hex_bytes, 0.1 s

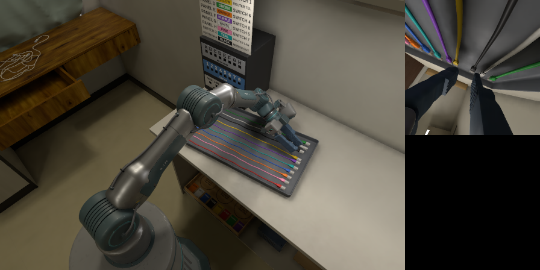R 316 885 655, 64 54 -55, 57 14 81, 30. Base. Camera 1681, -7 77 64, 100 9 0

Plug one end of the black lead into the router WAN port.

81F80981A800800800A9F800800800
